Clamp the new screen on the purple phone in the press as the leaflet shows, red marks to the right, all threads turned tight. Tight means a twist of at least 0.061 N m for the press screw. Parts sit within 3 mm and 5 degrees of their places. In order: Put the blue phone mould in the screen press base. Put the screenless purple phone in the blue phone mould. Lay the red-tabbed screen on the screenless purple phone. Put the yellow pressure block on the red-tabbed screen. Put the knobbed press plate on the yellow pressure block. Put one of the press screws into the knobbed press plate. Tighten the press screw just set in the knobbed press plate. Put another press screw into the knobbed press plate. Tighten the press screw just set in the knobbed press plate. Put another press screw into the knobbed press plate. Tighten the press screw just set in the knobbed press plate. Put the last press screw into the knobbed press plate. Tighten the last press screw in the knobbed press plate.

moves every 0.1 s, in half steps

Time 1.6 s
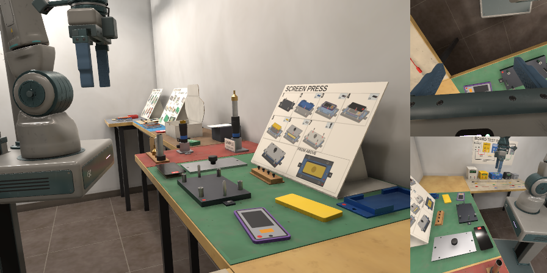C509 R448497408499600500495500600110e385403459

R500508500e500508500
R500522500e500522500
R500538500e502536499
R500548500e504542499
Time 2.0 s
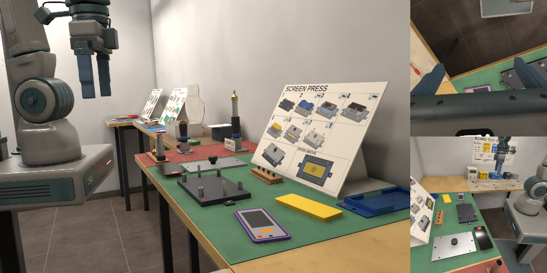C509 R448503408499600500495500600110e386407459

R500550500e506542500
R500546500e503540500
R500540500e500540500
R500538500e500540500
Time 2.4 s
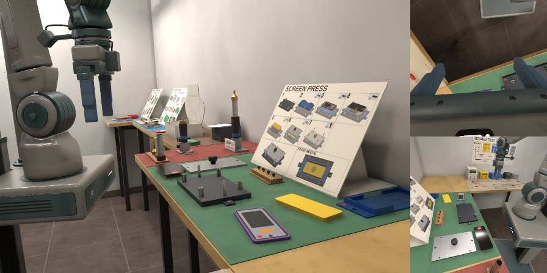C509 R448513408499600500495500600110e386416459

R500538500e497540500
R500536500e497540500
R500526500e493540501
hold
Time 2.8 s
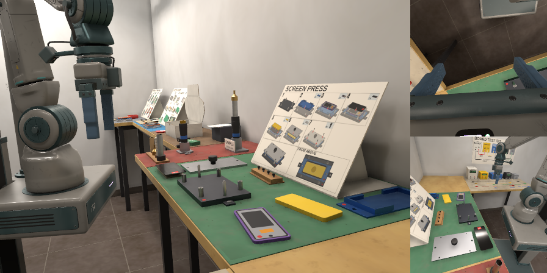C509 R448520408499600500496500600110e386425459

hold
hold
hold
hold
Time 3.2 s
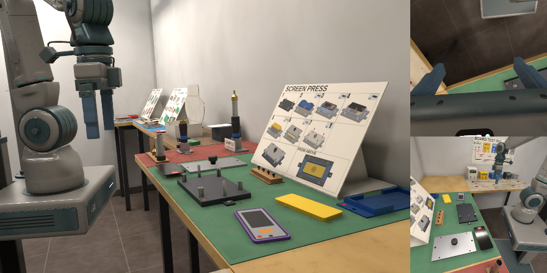C509 R448519408499600500496500600110e385426459

R514504501500500500492
R533508501
R564516500502498496500
R586522502502496493500
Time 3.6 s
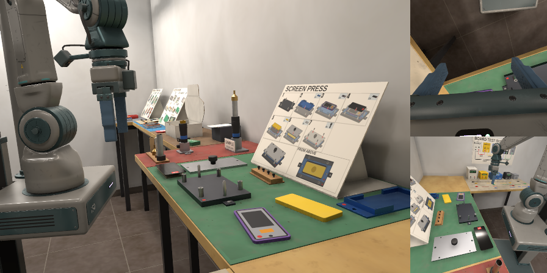C509 R458522408501600501495499600102e393425459

R602526502504496489500
R609526504504494486500
R610526502505494485500
R610528505504494483500
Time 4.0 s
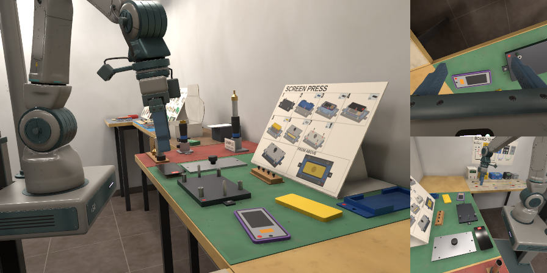C509 R481528409510599504490497599102e415427459

R612528504506494482500
R610524502506492482500
R610524502504492483500
R612526504503494482500
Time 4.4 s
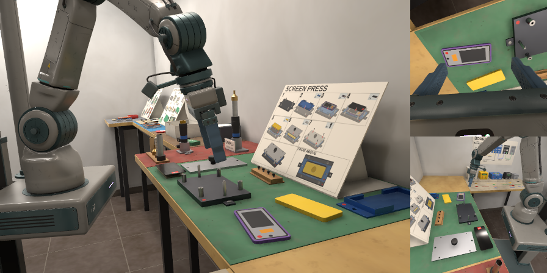C509 R505533409521597508484495599102e433433456

R612526504504494480500
R610524502506494482500
R610524502504494483500
R610524505503494482500
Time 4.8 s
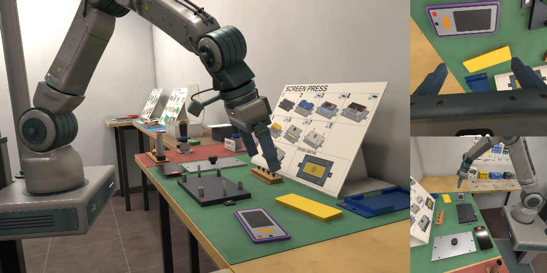C509 R529539410533594512479494598102e448442452

R610524505503494482500e561548482
R610522505503494482500e560552480
R612524507503494482500e557556477
R610522508501494480500e553558476
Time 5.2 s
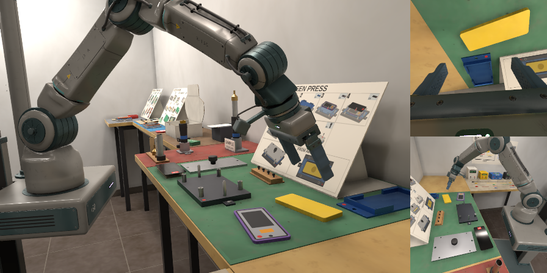C509 R553545411543589516473495596102e461453447

R611522512501494480500e553562478
R609522517503494482500e551566480
R607524524503494482500e549570484
R606522530503494482500e546574489
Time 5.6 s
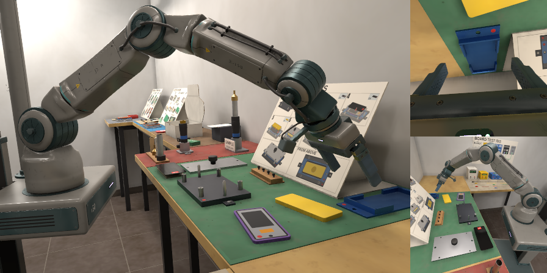C509 R577551415553582520468497595102e472468443

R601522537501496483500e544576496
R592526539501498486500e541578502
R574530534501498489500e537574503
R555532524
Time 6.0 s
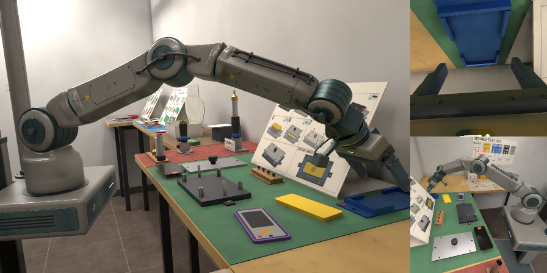C509 R594556422559578522466499594102e481485443

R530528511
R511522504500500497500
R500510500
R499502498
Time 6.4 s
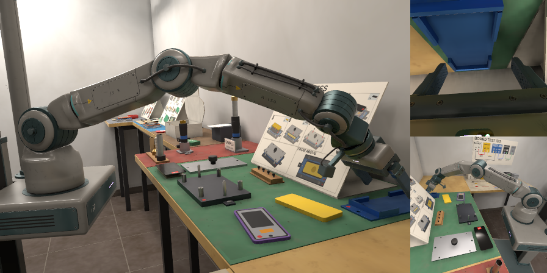C509 R597561424560577522466500594102e484491443

hold
hold
R504498489500502500500
R509500477500504500500
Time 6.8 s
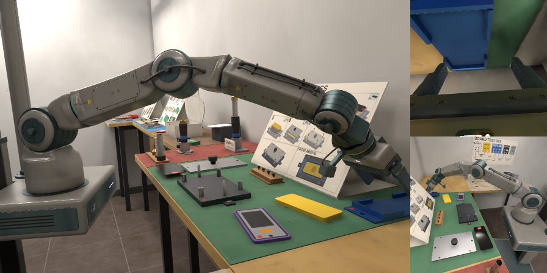C509 R598561422561577521467500594102e484492443

R509506468500504500500
R508514469500506500500
R504524480
R502532493
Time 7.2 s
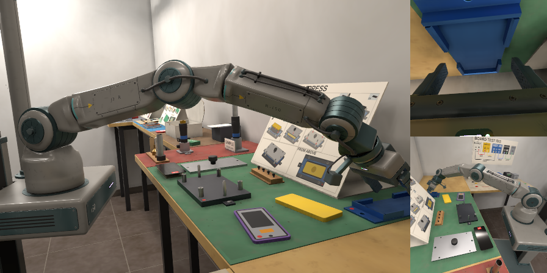C509 R599565417561577520470500595102e485498439

R502526499
R500516500
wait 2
R500500500
hold
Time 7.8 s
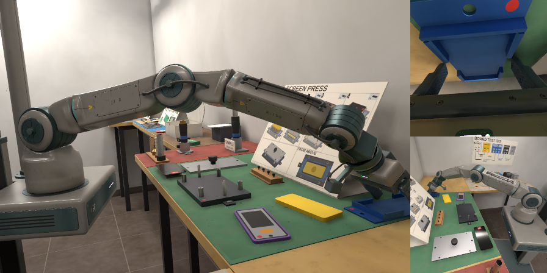C509 R599568417561577520470500595102e485500439

R500500500500500500476
hold
hold
hold
R500496500
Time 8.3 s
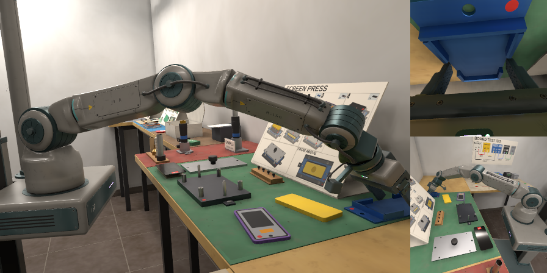C509 R599568417561577520470500595086e485500439

R500484500500500500490
R500466500
R498434501500494500500
R496410501500488500500
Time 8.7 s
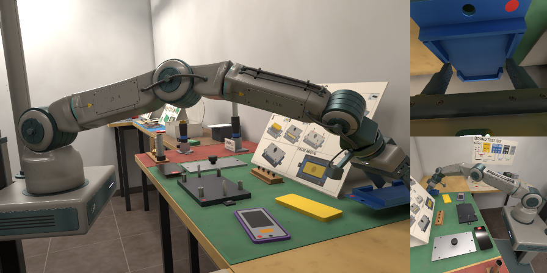C509 R599558417560577521467500594086e484497439

R483400496500478500500
R468406493500468500500
R444430485500464500500
R424456479500464500500
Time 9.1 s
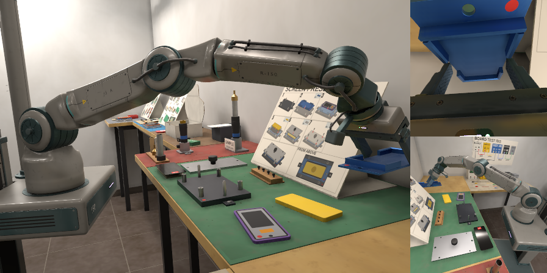C509 R590541415553577534446500584086e481491434

R406478483500462500500e463428482
R400492494500462500500e461426489
R400498512501462502500e461432494
R400500528501462502500
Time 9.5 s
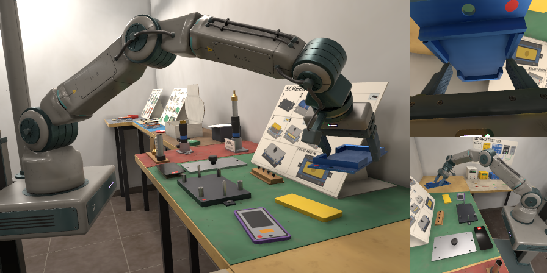C509 R572539414544577546427500569086e472475431

R403502544501462502500
R407500551500462500500
R409500557500462500500
R412500560501462502500
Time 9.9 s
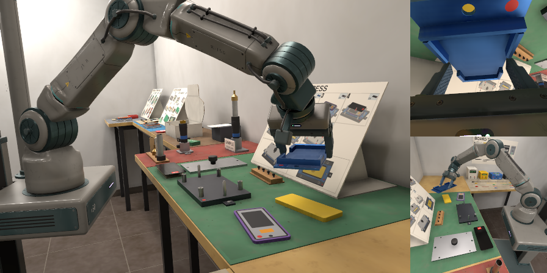C509 R550539426527577558410500543086e464462433

R415500563501462502500
R416500565500462500500
R416500565500462500500e475464529
R415500563500462503500
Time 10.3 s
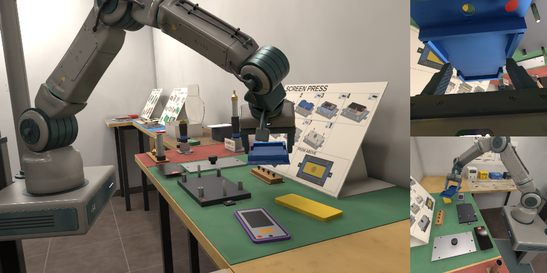C509 R534539438512577563402500519086e457453438

R415500563500462503500
R415500563501460502500
R416500562501462502500
R416504562501462502500
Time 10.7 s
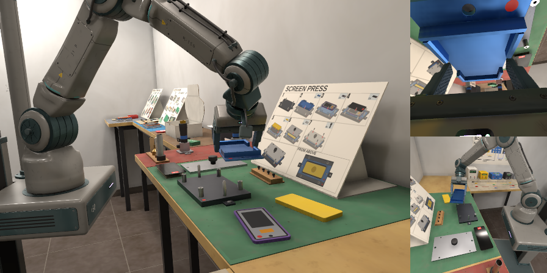C509 R514539453491577564401499488086e451446443

R416518559500464500500
R425534554500468500500
R448546537501478502500
R473552521501488502500
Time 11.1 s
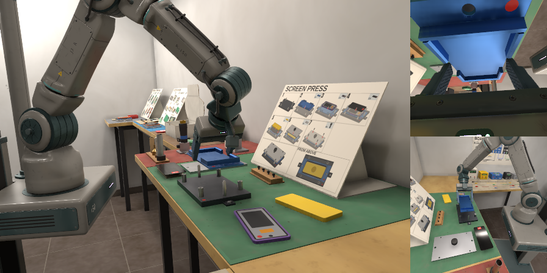C509 R500547463478576561405499468086e449444447

R488544508
R494528502
hold
R500502500
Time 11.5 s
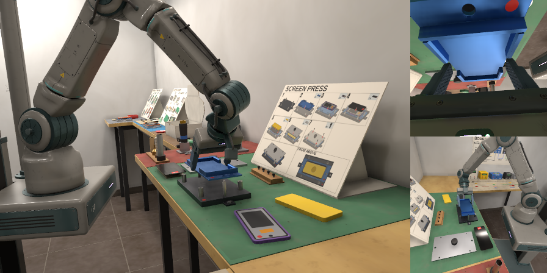C509 R499553464478576561406499467086e452446446

hold
hold
R498504501500498500500
R497514503502496499500
R497526503
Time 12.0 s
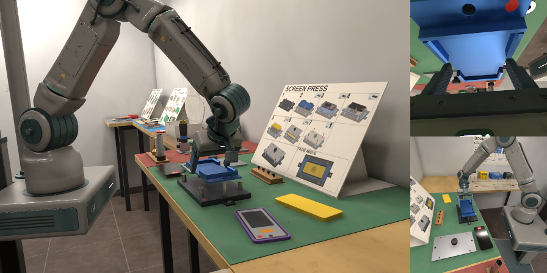C509 R499555464477576561406499466086e453447446

R500536500
R500540500
R500538500e521518500
R500526500
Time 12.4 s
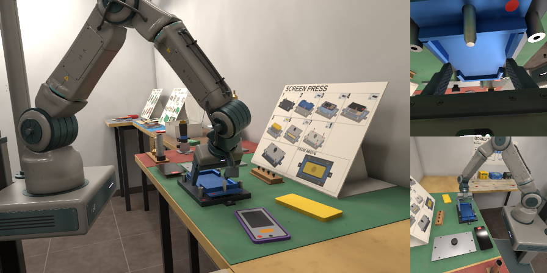C509 R499562464477576561406499465086e457451445

R500514500
R500506500
hold
hold
R500500500500500500500
hold
hold
hold
R500498500
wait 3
R500500500500500500510
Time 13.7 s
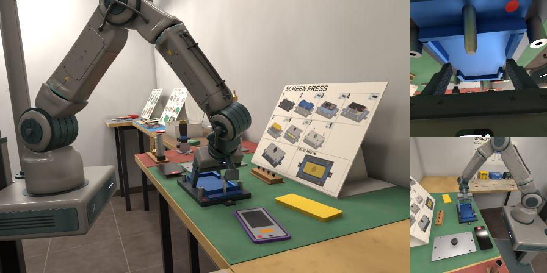C509 R499564464477576561406499465086e458451445

hold
hold
hold
R500498500
R500488500
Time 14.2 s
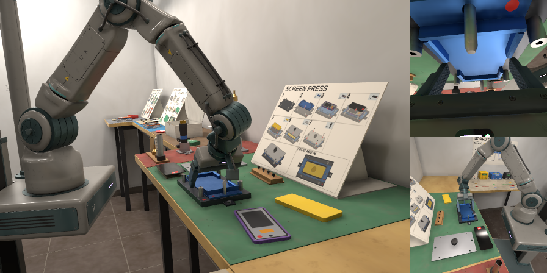C509 R499564464477576561406499465096e458451445

R502476496497500500500
R507458483493502498500
R512448465487504498500
R525460437478506496500
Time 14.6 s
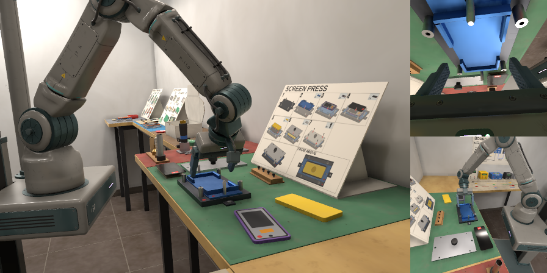C509 R501554459479581555405498468096e453447446

R535480415471506494500
R538494404468508493500
R539500401467510492500
R540504402468508491500
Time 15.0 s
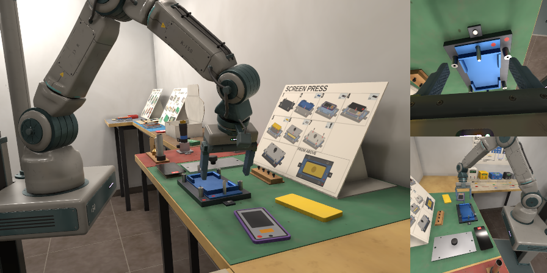C509 R509553438487593535403496475096e452446446

R541504401468508491500e514510504
R540504399468508491500
R540506402468508491500
R537514405468508491500
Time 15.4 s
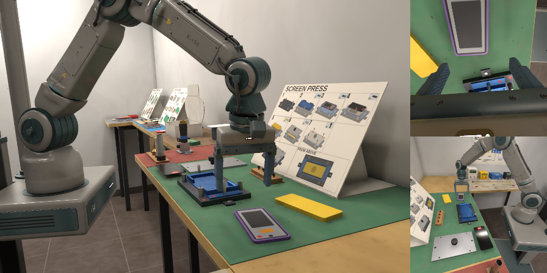C509 R517554416495599513402497481096e455449446

R533524416471506491500
R524536439479504491500
R514542464488502495500
R505534485493502498500
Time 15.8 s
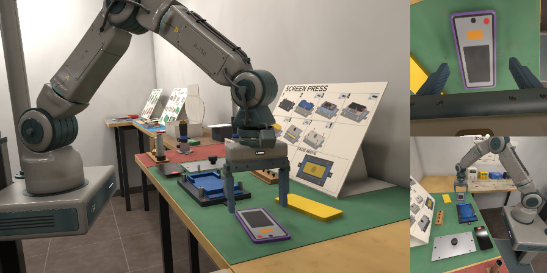C509 R522562404499600500401499484096e460453444

R502522496
R500510500
hold
hold
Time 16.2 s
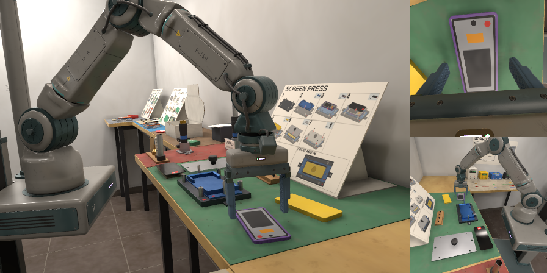C509 R522564404499600500401499484096e461455444

R501508502500500500492
R501516502
R501520502
R501518502
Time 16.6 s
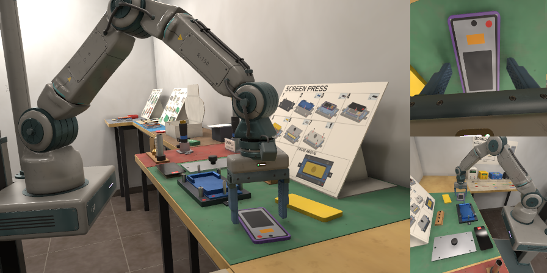C509 R522567404499600500401499484088e463456444

R501516502
R501512502
hold
hold
hold
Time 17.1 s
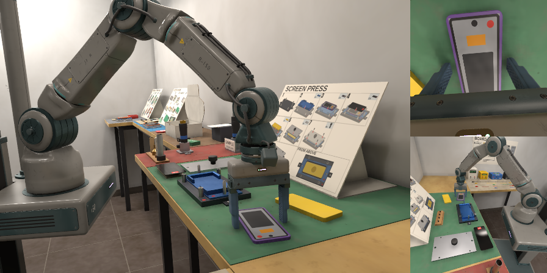C509 R522569404499600500401499484088e464457443

R500500500500498500477
hold
hold
hold
R500492500
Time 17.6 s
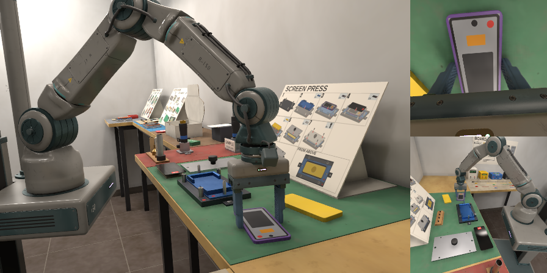C509 R522569404499600500401499483071e464457443

R500478500500500500493e494490511
R497452503500500500504
R495424510500498500500
R488416526500494500500
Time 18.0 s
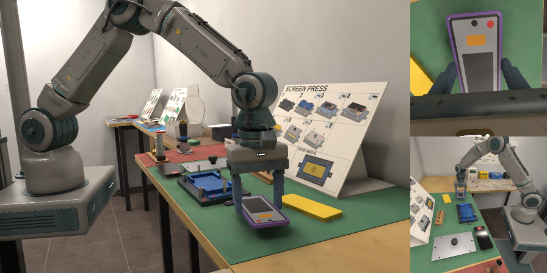C509 R522559405499600500401499483071e460453446

R476428555500492500500
R469452580500492500500
R462476594500492500500
R459494599500492500500
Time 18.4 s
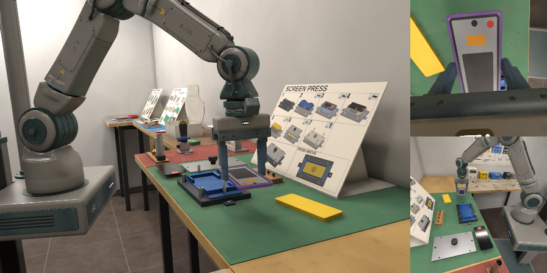C509 R516548421500600499403500477071e449442454

R458498602501492502500
R458498602501490502500e458474544
R458500602500490500500
R460504601500492500500
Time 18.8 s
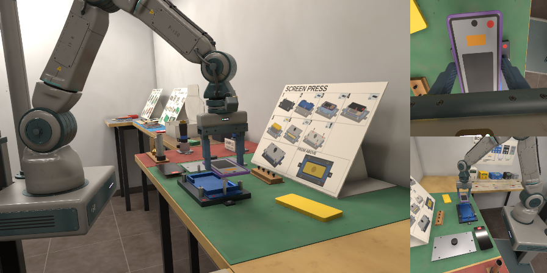C509 R507548443500600499404500470071e439436464

R460510595501492502500
R467522581501492502500
R476536558
R488540532500498500500
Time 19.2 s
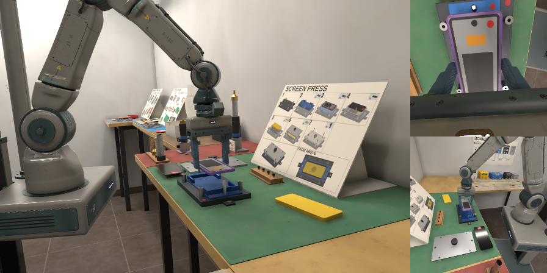C509 R500553461500600499406500466071e436434469

R495532512
R497518503
hold
R502500499
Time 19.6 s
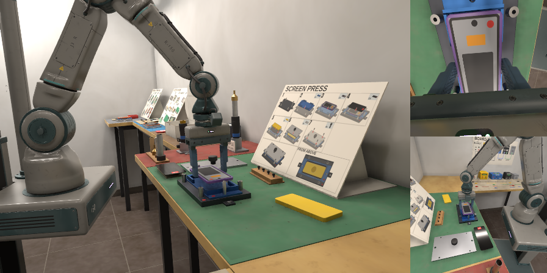C509 R499558462500600499406500465071e438436469

hold
hold
R500506500
R500514503500500503500
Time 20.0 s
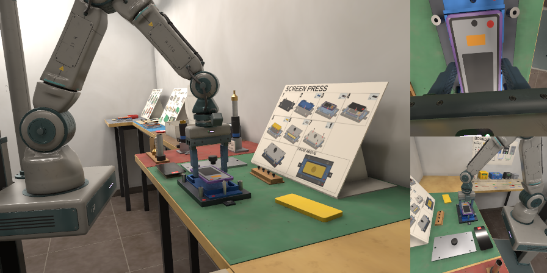C509 R500558462500600499406500465071e439436469

R500524503
R501528502
R500522500
R500512500
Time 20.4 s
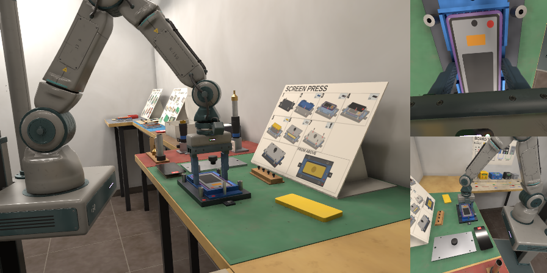C509 R500564463499600499406498465071e443438470

R500506500
hold
hold
R500500500
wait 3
R500500500500500500516
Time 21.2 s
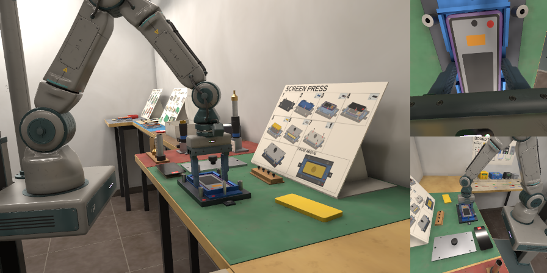C509 R500564463499600499406499465071e443438470

hold
hold
hold
R500494500
R500482500
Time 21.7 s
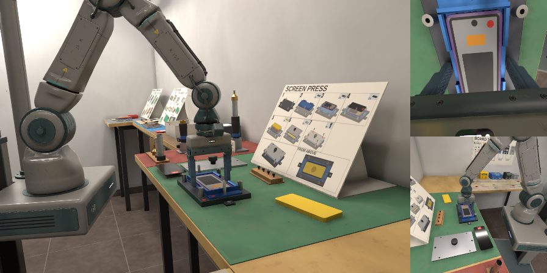C509 R500564463499600499406499465087e443438470

R494468508
R481460530
R465462554
R452476576
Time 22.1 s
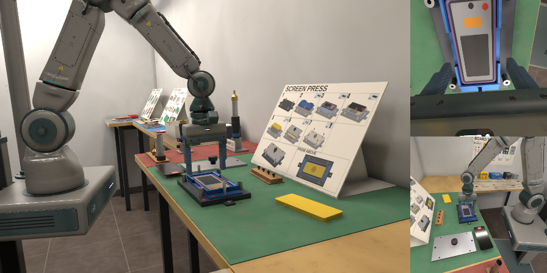C509 R496556469499600499406499465087e435434471

R444490588
R439498592
R439500592
R441500593
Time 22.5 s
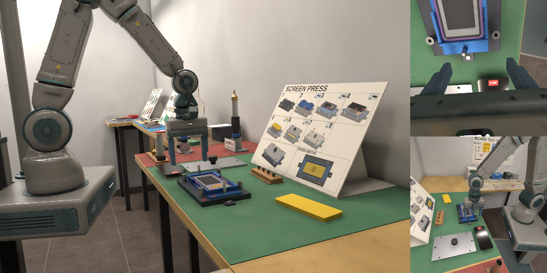C509 R485555486499600499406499465087e426431476

R442500592502500499500
R441502591
R446508581
R457518566
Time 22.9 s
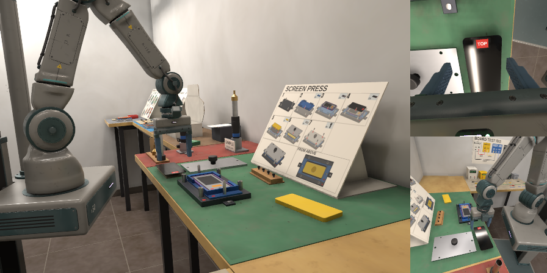C509 R471556508500600499406500465087e421430481

R471524546
R486524523
R495520507
hold
